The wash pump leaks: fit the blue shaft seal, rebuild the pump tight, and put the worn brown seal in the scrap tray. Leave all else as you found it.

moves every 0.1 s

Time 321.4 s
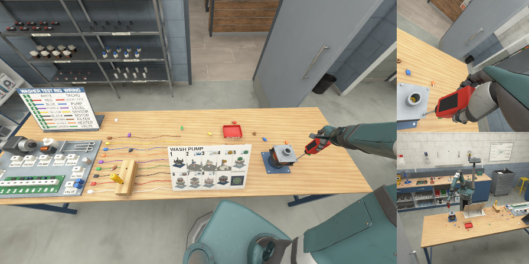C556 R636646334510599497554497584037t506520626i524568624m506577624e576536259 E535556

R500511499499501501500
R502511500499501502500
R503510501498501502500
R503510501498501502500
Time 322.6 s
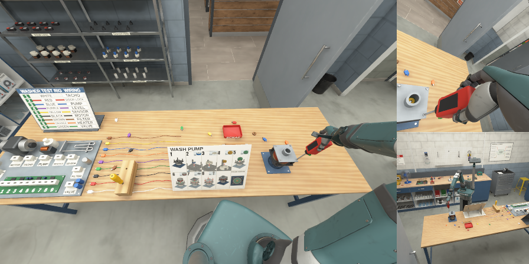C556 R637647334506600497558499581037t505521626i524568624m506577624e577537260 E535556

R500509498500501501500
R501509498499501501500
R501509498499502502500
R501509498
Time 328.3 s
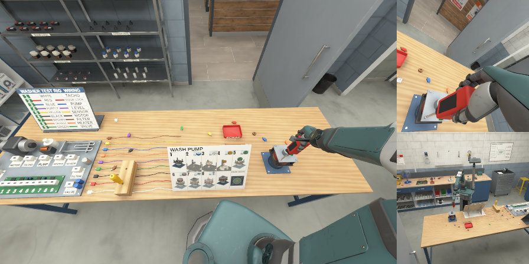C556 R613645334507600500547496588037t505520626i526567624m507576624e566532253 E535556

R501508499
R500510499
R500512500
R500512500
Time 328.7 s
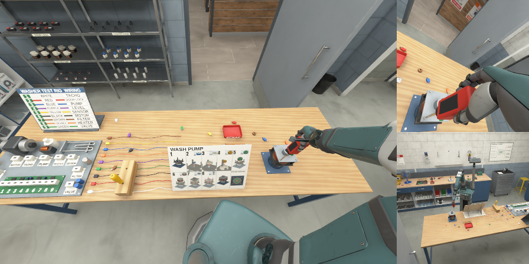C556 R613646334507600501547496588036t503520625i526566624m507576624e567532254 E535556

R500512499
hold
hold
hold
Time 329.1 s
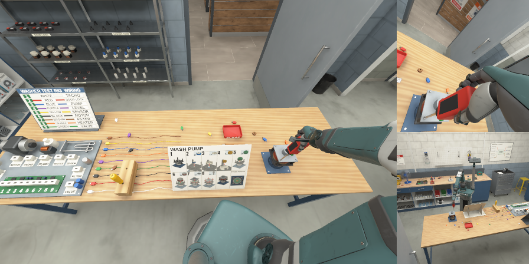C556 R614646334507600501547496588036t502520625i526565623m507576624e567532254 E535556

hold
R500512499
hold
hold
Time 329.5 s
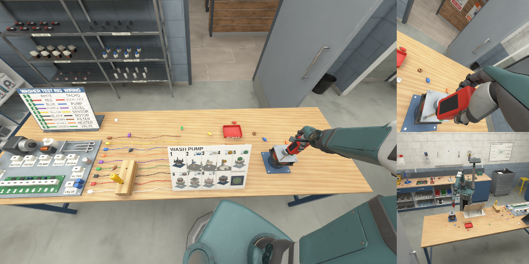C556 R614646334507600501547496588036t502520625i526565623m507576624e567532255 E535556

hold
hold
hold
R502512501498501502500
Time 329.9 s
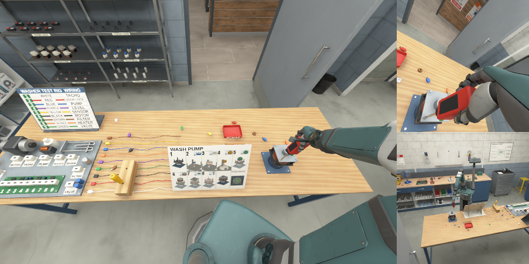C556 R614646334507600501547496588036t502520625i526565623m507576624e567532255 E535556

R504512504497501503500
R504511503497501503500
R502511500498501502500
R501511498500502501500t520535493i497484494
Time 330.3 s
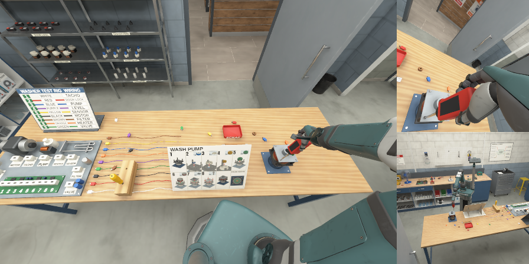C556 R615647335505600498548499588035t499520625i525564623m507576623e568533256 E535556

R499510498500502501500t523535493i497484493
R499510498t523535493i496483493
R500511500499502502500t521536492
Rt519537492
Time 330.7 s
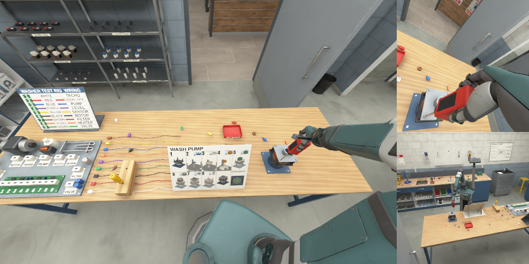C556 R616647335503600498551500586037t514516627i525565623m506571622e568533256 E535556

R499511501501502501500t517537491
R499511500
R500511500501501501500
R501511500501501501500
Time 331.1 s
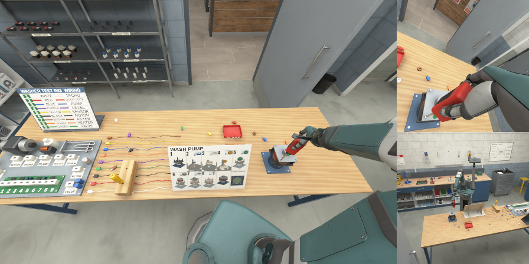C556 R616647335502600498552500585034t531516627i525566623m506564620e569533256 E535556

R501510499501501500500
R501510498501501500500
R502510498500502501500
R503510497500502501500
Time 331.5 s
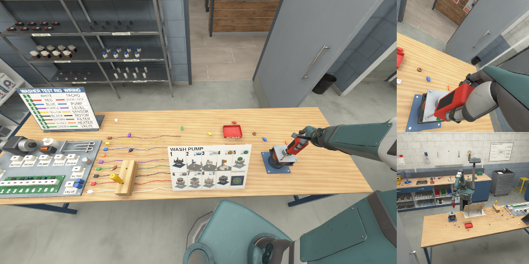C556 R615647335501600499553501585038t518515627i526565623m507570622e569533256 E535556

R505511496
R505511496501502500500
hold
hold
